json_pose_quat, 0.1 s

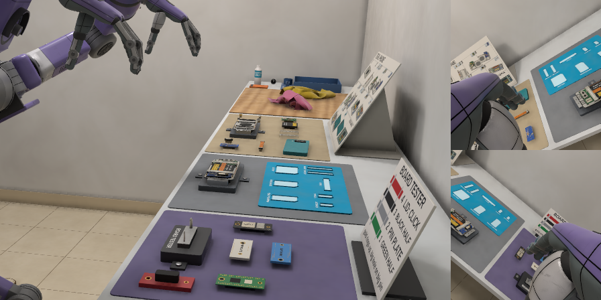R 441 -199 282, 0 0 -100, 100 0 0, 96, tips 15 -12 123, 21 106 124, 4 106 125, -13 107 122. L 521 226 277, 0 0 -100, -100 0 0, 96, tips 15 12 123, 21 -106 124, 4 -106 125, -13 -107 122. Base. Camera 661 -1178 396, 0 97 -26, 100 1 4
{"right": {"position": [0.441, -0.199, 0.282], "rotation": [0.001, 0.708, 0.707, 0.001], "gripper": 0.096, "thumb": [0.015, -0.012, 0.123], "index": [0.021, 0.106, 0.124], "middle": [0.004, 0.106, 0.125], "ring": [-0.013, 0.107, 0.122]}, "left": {"position": [0.521, 0.226, 0.277], "rotation": [0.000, -0.707, 0.707, -0.001], "gripper": 0.096, "thumb": [0.015, 0.012, 0.123], "index": [0.021, -0.106, 0.124], "middle": [0.004, -0.106, 0.125], "ring": [-0.013, -0.107, 0.122]}, "base": [0.000, 0.000, 0.000]}

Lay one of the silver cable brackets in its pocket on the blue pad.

{"right": {"position": [0.442, -0.199, 0.282], "rotation": [0.000, 0.708, 0.707, 0.000]}, "left": {"position": [0.521, 0.225, 0.276], "rotation": [0.000, -0.707, 0.707, 0.000]}, "base": [0.057, -0.010, -0.017]}
